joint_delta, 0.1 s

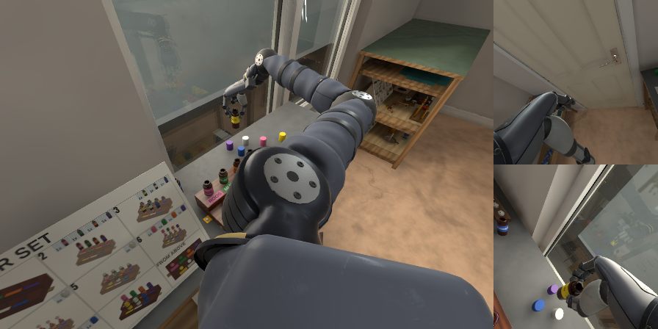R joints 107 119 -100 78 103 -63 -39, 262 -738 183, 0 -1 -100, 99 -11 0, 22, tips 15 28 124, 24 66 125, 5 65 125, -10 42 56, -22 42 51. L joints 104 67 -54 113 88 -107 43, 440 320 475, 0 0 -100, -100 0 0, 96, tips 15 12 123, 21 -106 124, 4 -106 125, -13 -107 122, -28 -104 102. Torso joints 712. Base. Head -77 46. Camera 68 -79 624, 16 -68 -72, -97 -22 0

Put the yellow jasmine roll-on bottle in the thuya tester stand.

R506494490565514484485486t501519494i499491497m500490496r500500500l501500500 L503498501496501497499500 T497 E500500
